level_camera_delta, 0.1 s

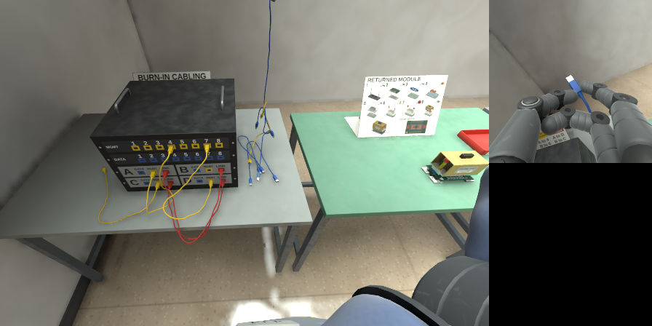R 65 100 906, -8 26 96, 88 47 -6, 0, tips 0 1 167, 15 25 178, -15 -24 120. Base. Head -14 46. Camera 1571, 0 73 69, 100 0 0

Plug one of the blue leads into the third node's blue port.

R500500501501501500500t500514490i500476491m500499499 B500500500 E500500
